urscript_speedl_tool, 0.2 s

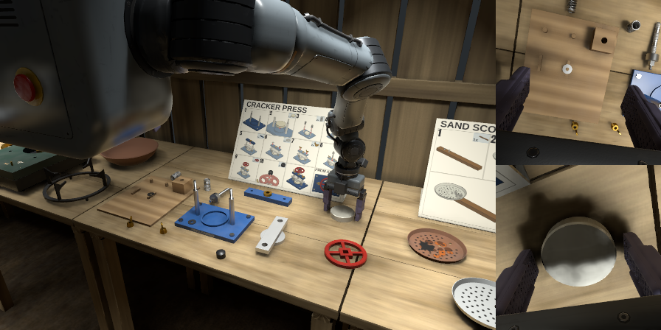R 272 575 909, 0 100 0, 81 0 -58, 88. L -328 329 1024, 15 94 31, 90 0 -43, 94. Base. Camera 595, -1 42 91, 100 2 0

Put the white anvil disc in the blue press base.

speedl(in_tool([-0.001, 0.000, 0.005, 0.00, 0.00, 0.00]), a=5) # right
rq_move(16) # right
speedl(in_tool([0.000, 0.000, 0.000, 0.00, 0.00, 0.00]), a=5) # left
rq_move(0) # left
set_base([0.000, 0.000, 0.00])
